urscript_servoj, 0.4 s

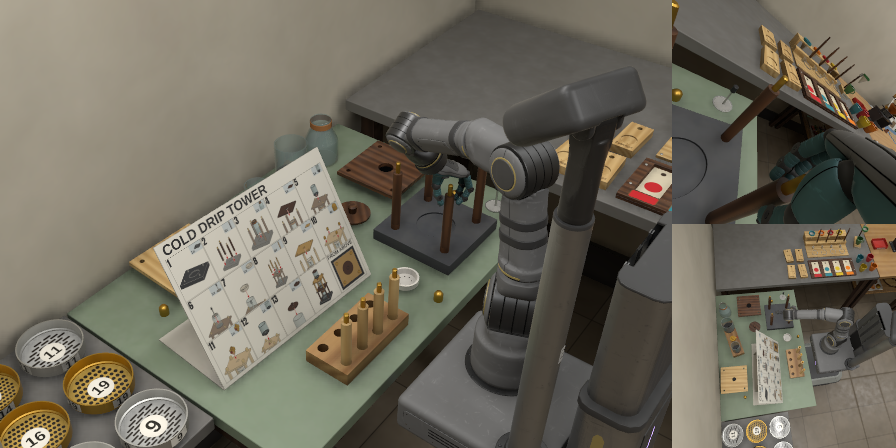R joints 68 3 49 112 -38 81 119, 326 -209 171, 0 1 -100, -60 -80 0, 23, tips 12 20 105, 20 56 106, 5 57 106. Torso joints 435. Base. Camera -352 1017 1237, 48 -61 -63, -79 -62 -1
servoj([1.1883, 0.0564, 0.8551, 1.9591, -0.6565, 1.4165, 2.0727])
rq_move(181)
set_thumb([0.012, 0.020, 0.105])
set_index([0.020, 0.056, 0.106])
set_middle([0.005, 0.057, 0.106])
set_torso([0.435])
set_base([0.000, 0.000, 0.0000])

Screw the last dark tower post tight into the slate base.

servoj([1.0120, -0.3662, 0.4489, 2.3171, -0.3681, 0.6700, 0.9014])
rq_move(171)
set_thumb([0.013, 0.020, 0.105])
set_index([0.020, 0.059, 0.106])
set_middle([0.005, 0.059, 0.106])
